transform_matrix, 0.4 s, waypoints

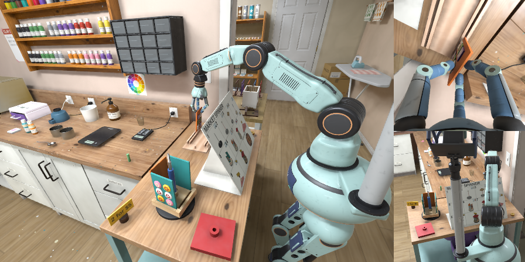R 623 -263 157, 8 0 -100, 100 -2 8, 23, tips 0 -20 147, 17 10 146, -17 10 147. Base. Camera 239 721 603, 33 -81 -49, -93 -35 -5
matrix: 0.020 0.997 0.081 0.623 1.000 -0.020 0.001 -0.263 0.003 0.081 -0.997 0.157; gripper: 0.023; thumb: 0.000 -0.020 0.147; index: 0.017 0.010 0.146; middle: -0.017 0.010 0.147
base: 0.000 0.000 0.000

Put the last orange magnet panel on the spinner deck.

matrix: 0.020 0.997 0.080 0.623 1.000 -0.020 0.001 -0.263 0.003 0.080 -0.997 0.157; gripper: 0.010; thumb: 0.000 -0.012 0.147; index: 0.011 0.007 0.146; middle: -0.011 0.006 0.147
